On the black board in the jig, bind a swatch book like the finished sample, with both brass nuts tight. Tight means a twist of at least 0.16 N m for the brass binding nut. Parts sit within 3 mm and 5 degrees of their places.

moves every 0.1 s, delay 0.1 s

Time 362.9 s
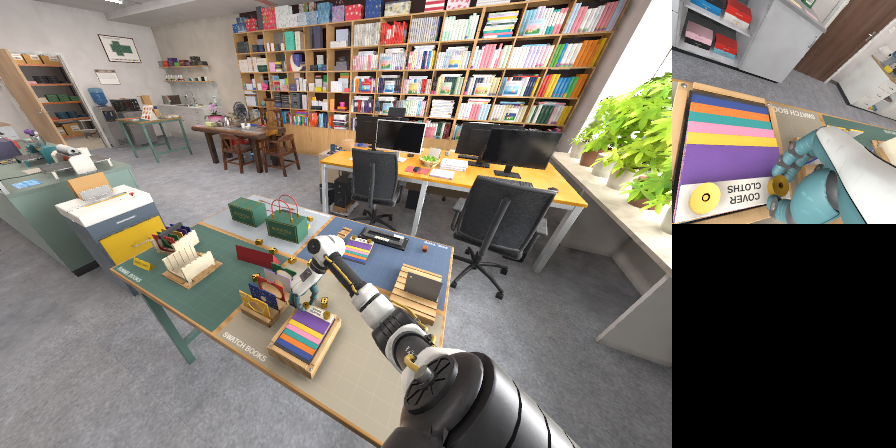C532 R475657374500600500411500454019t515529625i524561626m507564625r490540566l479539560e534616320 E454532

Rm500496500
Rt500504499i500497499m499500500
Rt501509498i499495499m499498499r500500499l500500499
Rt501510498i499494499m500497498r500500497l501500497
hold
R500498499500508500500t500508498r500500497l501501497
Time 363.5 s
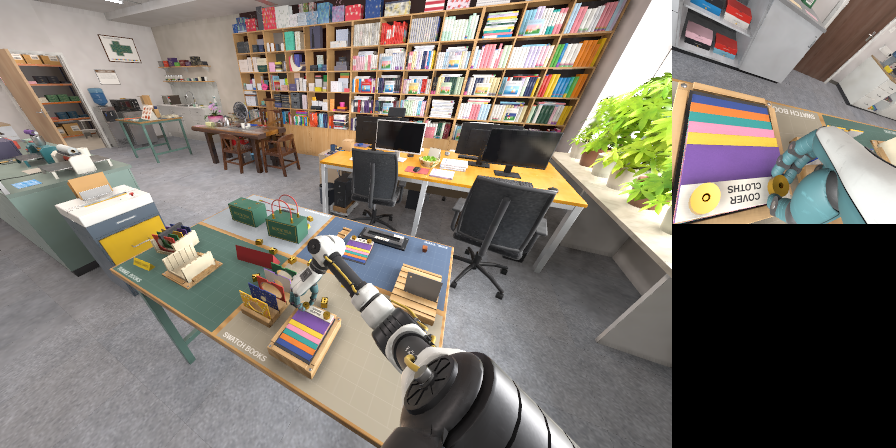C532 R475657374500600500411500454017t515530624i524561626m506562625r490540563l479539557e534616320 E454532

R500498499500521500500r500500497l501500497
R500499499500534500500i499494498l500500498
R500499499501545500500r500500497l500500498
R500499499501551500500
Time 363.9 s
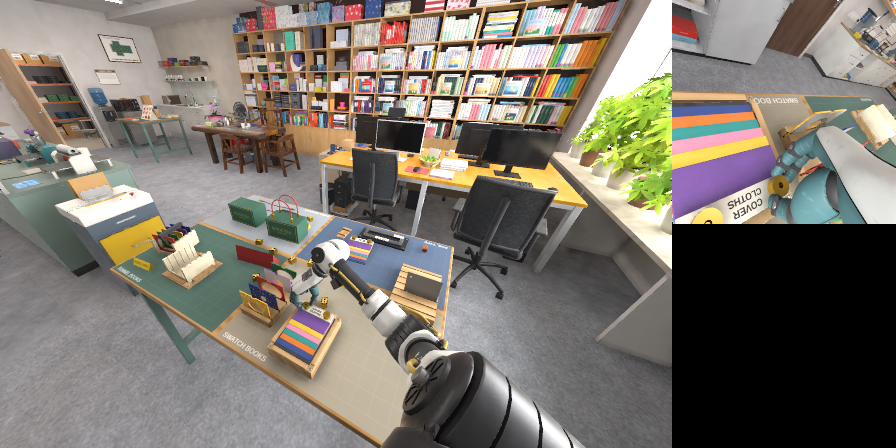C532 R475657374500600500400500495016t514530624i525560626m507563625r490540560l479539555e545619315 E454532

R500499500500553500500t502509498i498494498m499495498r500501497l500501498
R500499500500554500500t503510497i498493498m499494498l500501498
R500499500500554500500t503511497
R500499500501554500500t502510497m500495498r499501499l500501499
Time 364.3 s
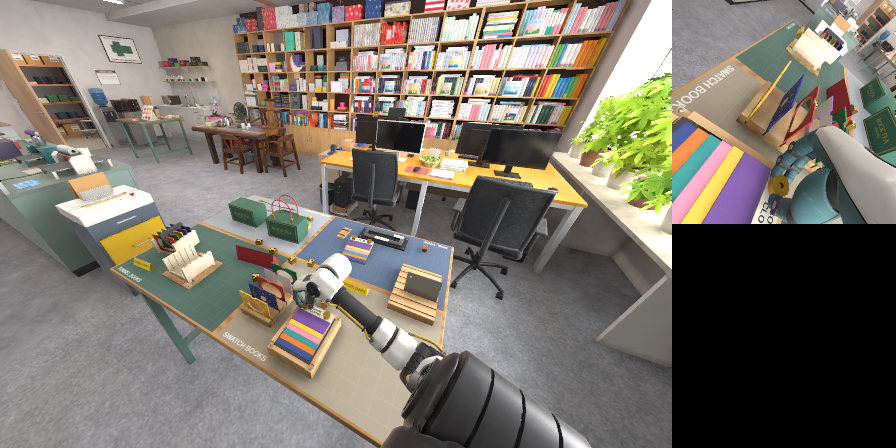C532 R475657375499600499423500564016t515531624i524560626m506562625r490541557l479540552e545628302 E454532

R500499500501554499500t502511497l500501499
R500499500500556499500
R500499500500557499500r500502499
R501499500500558499500
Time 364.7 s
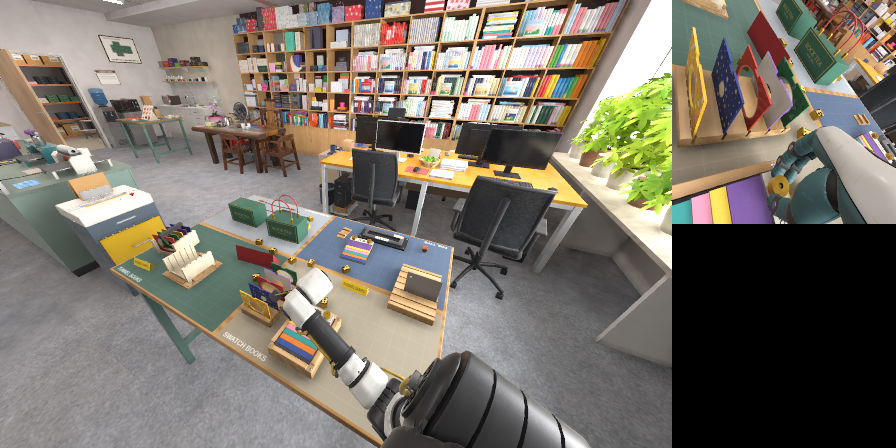C532 R475657375499600500490500599016t515530624i524560625m506562625r490542556l478541551e524635290 E454532

R501499500500559498500
R501499500500558498500
R500498499500551499500
R500498499500542499500
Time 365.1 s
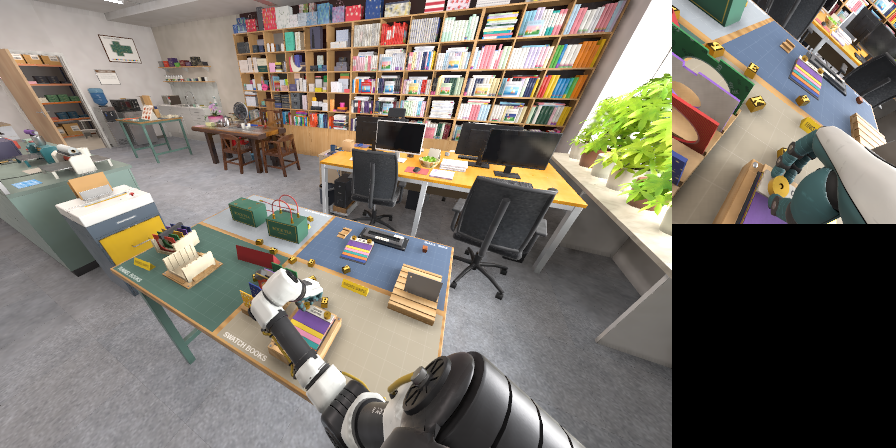C532 R475657375499600500557500582016t514530624i524559625m506562625r490543556l478541551e508633290 E454532

R501498499500526499500t502508498i499496498m500497499
hold
hold
Ri499495499
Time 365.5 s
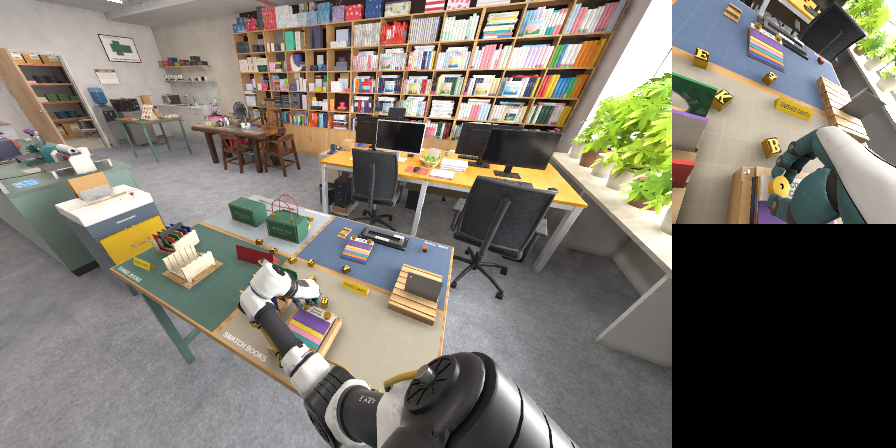C532 R475657374500600500580500560016t514530624i524560625m506562625r490543556l478541551e500628295 E454532

R500498499
R500498499500497500500t501505499i499497499m500498499
R500498499500488500500t500501500i500500499m500499500
R500498499500476501500t500498500i500502500m500502500
R500498499500462501500t500496500i500504500m500504500
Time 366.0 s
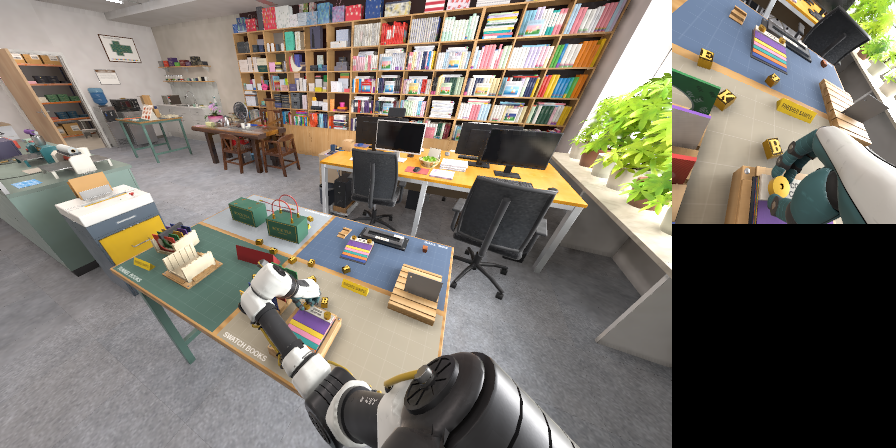C532 R475657375500600500572500569018t515529625i524560625m506563625r490543556l478541551e503630293 E454532

R501499499501453500500t500493500i500510500m500508500r500499501l500499501
R501498499501448500500t500493500m500506500r500499502l500499504
R500498498501447500500t500497500r500498506l500499503
R499498499500447500500r500499504l501499506
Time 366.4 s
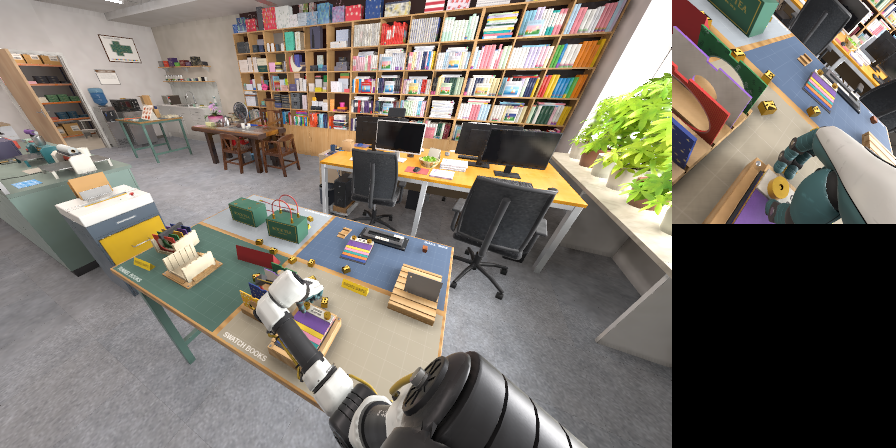C532 R475657375500600500516500599033t515522624i524570625m506570625r490542558l478540554e519635289 E454532

R499498499500447501500
R499498499500448501500r500498503l501499504
R499498498500447501500r500498503
R499498498500447501500r500499503
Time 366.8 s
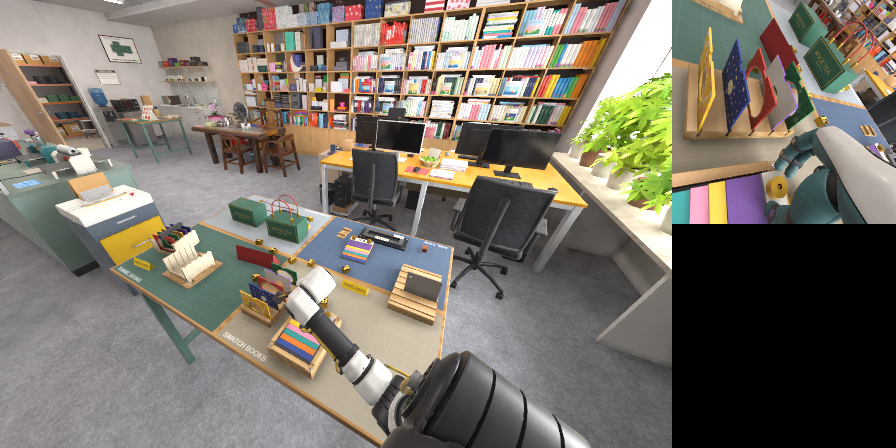C532 R475657375501600500445500584034t515522624i524571625m506570625r490540563l479539559e540631297 E454532

R500499499499448500500
R500499500499448500500r500501501
R500499500499448501500r500501501
R500499500499447501500r500501501
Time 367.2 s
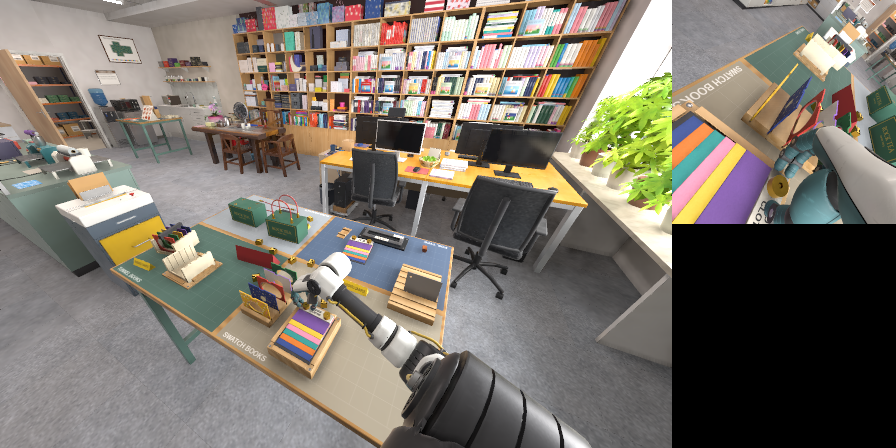C532 R475657374501600500406501534033t515522624i524571625m506570625r490539565l479539559e547623308 E454532

R500498500499451501500t499500500
R499498500499458501500
R499498499500469500500
R499498498500483500500
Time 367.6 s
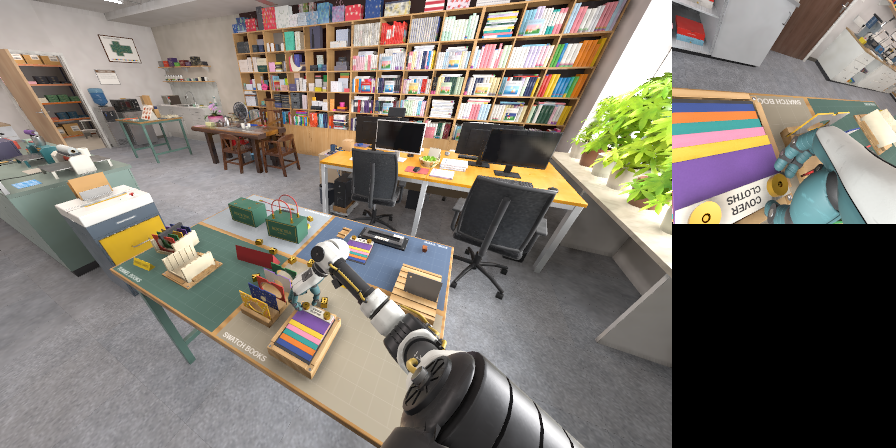C532 R475658374500600500407500463033t515523624i524571625m506570625r490540566l479539559e536617320 E454532

R500498498
hold
hold
Rt500504500i500498500m500497500
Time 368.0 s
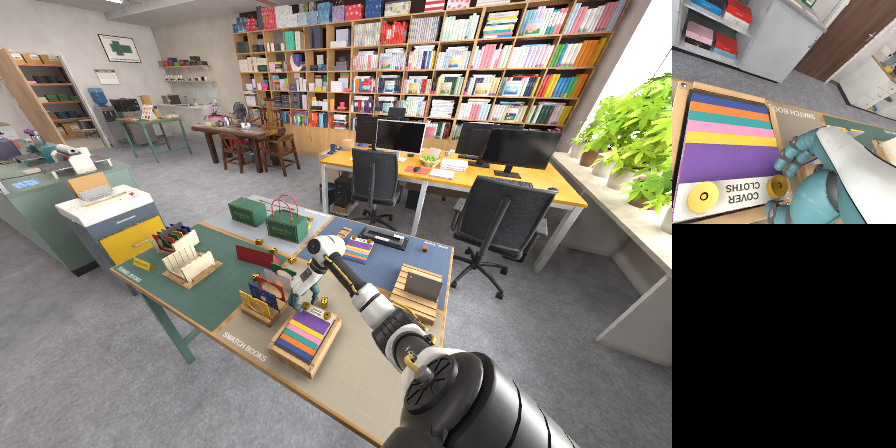C532 R475657374500600500411500454033t515523624i524571625m506570625r490540566l479539559e534616320 E454532

Rt500505500i500496500m500496500
Rt500505500m500496500
Rt500505500i500496500m500496500
Rt500504500i500496500m500496500
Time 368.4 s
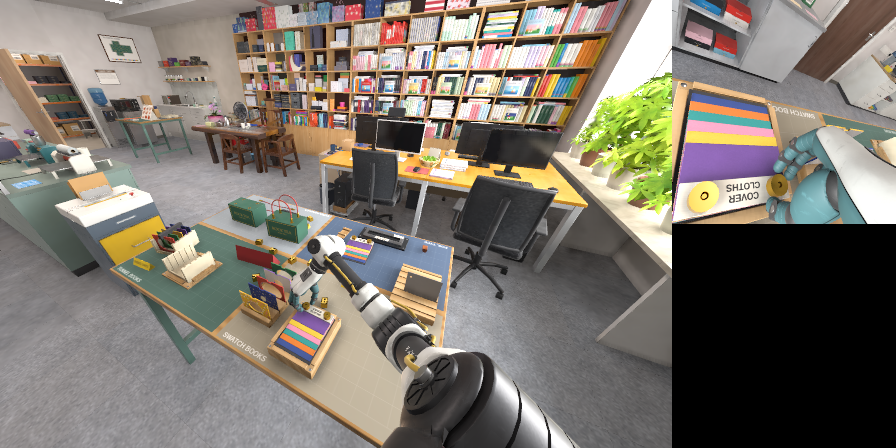C532 R475657374500600500411500454024t515528624i524567625m506566625r490540566l479539559e534616320 E454532

Rt500504500i500496500m500496500
Rt500499500i500496500m500496500
Ri500501500m500496500
Rm500496500
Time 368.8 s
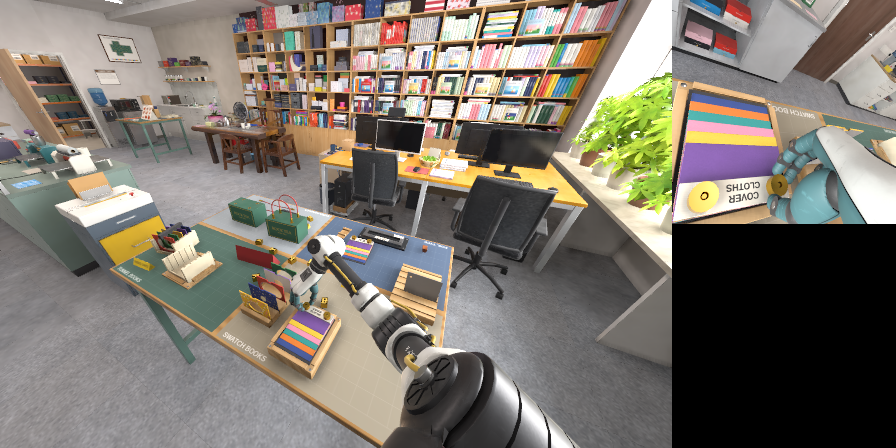C532 R475657374500600500411500454019t515528625i524564625m506561625r490540566l479539559e534616320 E454532

Rt500503500i499499500m501500500
Rt501507499i499496500m500499499r500500499l500500499
Rr500500497l500500497
R500498498500501500500t500506498i500497499m500497499
R500498499500511500500t500507498i500496499m500497499r500500497l501500497
